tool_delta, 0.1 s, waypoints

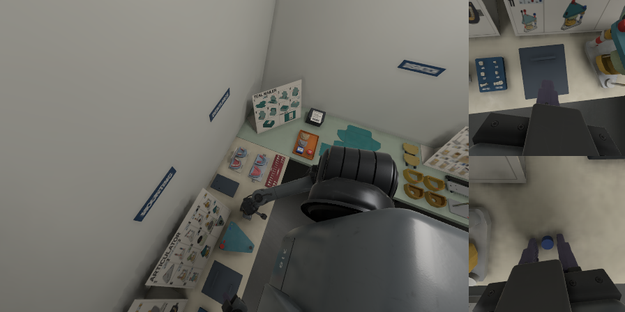R 77 1001 148, 0 100 0, 26 0 97, 36. L -34 873 -212, -32 91 27, 65 0 76, 0. Base. Camera 1019, 0 88 48, 100 0 0

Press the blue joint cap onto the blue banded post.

R500500501500500500464 L500500499500500500501 B500500500
